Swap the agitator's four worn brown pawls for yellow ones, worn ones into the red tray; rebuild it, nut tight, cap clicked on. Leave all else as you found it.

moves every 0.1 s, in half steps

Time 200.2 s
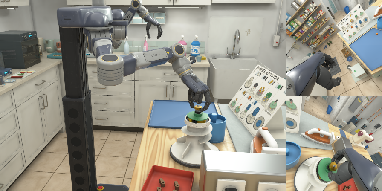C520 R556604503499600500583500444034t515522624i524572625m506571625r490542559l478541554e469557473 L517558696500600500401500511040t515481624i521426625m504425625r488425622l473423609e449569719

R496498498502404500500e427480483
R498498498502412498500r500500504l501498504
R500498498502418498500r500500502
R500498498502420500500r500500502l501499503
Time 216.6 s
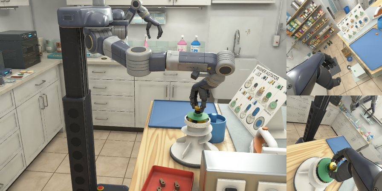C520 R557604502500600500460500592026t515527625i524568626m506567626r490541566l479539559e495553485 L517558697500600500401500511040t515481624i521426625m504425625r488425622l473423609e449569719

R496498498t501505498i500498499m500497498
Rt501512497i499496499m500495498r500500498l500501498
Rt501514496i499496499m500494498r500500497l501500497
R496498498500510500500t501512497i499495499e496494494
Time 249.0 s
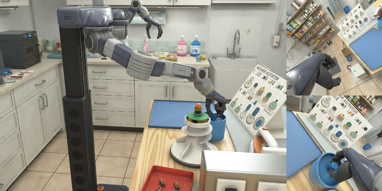C520 R584627539500600500597500525018t515530624i524564625m507564625r490540560l479540554e497556487 L517558697500600500401500511040t515481624i521426625m504425625r488425622l473423609e449569719

R483394481e481442477
R477380473r500501497l500501498e471440473
R473376467e465440475 Le504498500
R468378461e459440476
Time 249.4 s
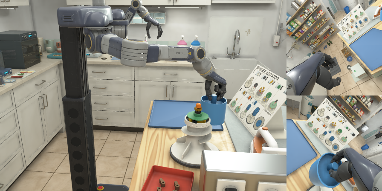C520 R580602534500600500597500525018t515530624i524564625m507564625r491541557l479541552e491543481 L517558697500600500401500510040t515481624i521426625m504425625r488425622l473423609e449569719

R466382455e455446478
R460386448m499491496r499501499l500501499e447452478
R451394438e439458478
R443410424e427472477
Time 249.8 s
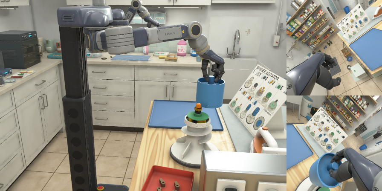C520 R571578523500600500597500525018t515530624i524564625m506564625r490542556l478542551e478532476 L517558697500600500401500511040t515481624i521426625m504425625r488425622l473423609e449569719

R437430417e421488477
R439460420e427502481
R447484430e439508486
R464502451
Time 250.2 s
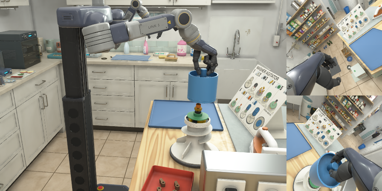C520 R559568506500600500597500525018t515530624i524564625m506564625r490542556l478542551e462531471 L517558696500600500401500510040t515481624i521426625m504425625r488425622l473423609e449569719

R479508473
hold
R496500498
hold
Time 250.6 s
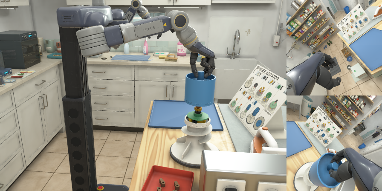C520 R556569502500600500597500525018t515530624i524564625m506564625r490542556l478542551e459533471 L517558696500600500401500511040t515481624i521426625m504425625r488425622l473423609e449569719

hold
hold
hold
R498518500
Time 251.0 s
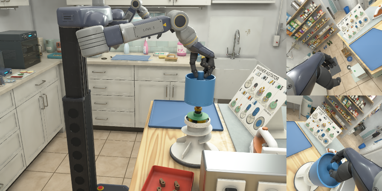C520 R556569502500600500597500525018t515530624i524564625m506564625r490542556l478542551e458533471 L517558696500600500401500511040t515481624i521426625m504425625r488425622l473423609e449569719

R498540502
R498552500e500524498
R498556500e498524498
R498552500e498524498
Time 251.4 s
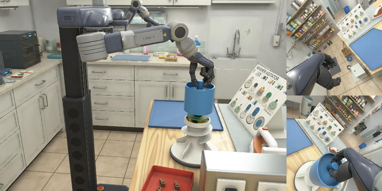C520 R556580502500600500597500525018t515530624i524564625m506564625r490542556l478542551e458538470 L517558696500600500401500511040t515481624i521426625m504425625r488425622l473423609e449569719

R496542500e496520498
R496530500
R498522500t501514496i499494499m500494498r500501500
R498518502t500505499i500498499m500498499
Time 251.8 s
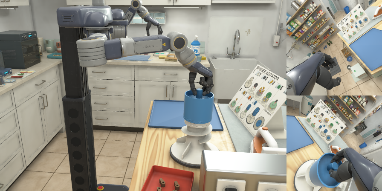C520 R556588502500600500597500525018t515530624i524564625m506564625r490542556l478542551e457542470 L517558696500600500401500511040t515481624i521426625m504425625r488425622l473423609e449569719

R498516502t500499500i500501500m500501500r500499500
Rt500498500i500502500m500502500r500499500
Rt500497500i500503500m500503500
R496500500t500496500i500504500m500504500
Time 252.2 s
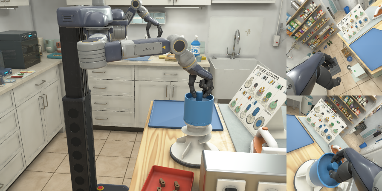C520 R556590502500600500597500525023t515528624i524566625m506566625r490542556l478542551e458543470 L517558696500600500401500511040t515481624i521426625m504425625r488425622l473423609e449569719

Rt500492500i500508500m500508500r500500503l500499504
Rr500499503l500499503
Rr500499507l501498506
Rl500499503
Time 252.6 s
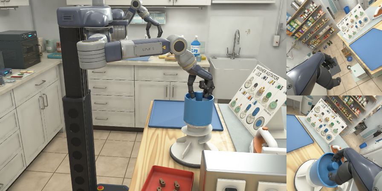C520 R556590502500600500597500525038t514521624i524574625m506574625r490541560l478540554e457543470 L517558696500600500401500511040t515481624i521426625m504425625r488425622l473423609e449569719

Rl500500503
Rr500500502l500500502
Rr500500502
Rr500500502
Rl501500501
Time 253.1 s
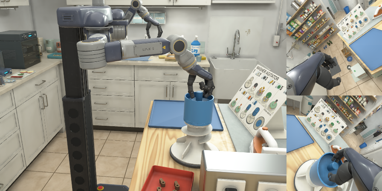C520 R556590502500600500597500525039t514520624i524574625m506574625r490540565l478540558e457543470 L517558696500600500401500511040t515481624i521426625m504425625r488425622l473423609e449569719

R498488502r500500501
R498470502
R494444504l500499501e498468500
R486416509e496454502
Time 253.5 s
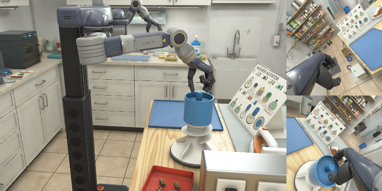C520 R556581503500600500597500525039t514520624i524574625m506574625r490540566l479539559e457540470 L517558696500600500401500511040t515481624i521426625m504425625r488425622l473423609e449569719

R467414523t501491500i500509500m500509500e484456503
R442436546t501484500i500515500m500515500e466460503
R421456565e452464504
R405470578t500491500e444470506
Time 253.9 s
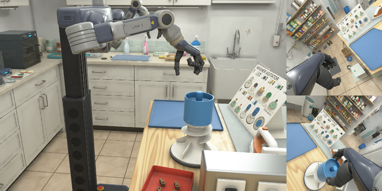C520 R542568514501600500597500525067t515506624i524588625m506588625r490540566l479539560e450530471 L517558696500600500401500511040t515481624i521426625m504425625r488425622l473423609e449569719

R405480576e448476508
R413486570e462498504
R434490555e482516499
R457494534e494512500
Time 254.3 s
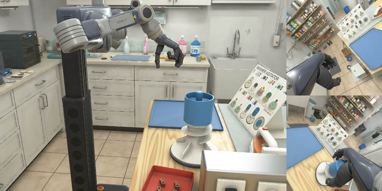C520 R525565528501600499597500525070t515504624i524589625m506589625r490540566l479539560e441529472 L517558697500600500401500511040t515481624i521426625m504425625r488425622l473423609e449569719

R475496517
hold
R496498502
hold
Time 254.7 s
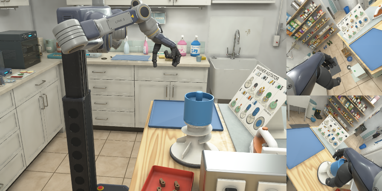C520 R524565530500600500597500525070t515504624i524589625m506589625r490540566l479539560e440529472 L517558696500600500401500511040t515481624i521426625m504425625r488425622l473423609e449569719

hold
hold
hold
hold
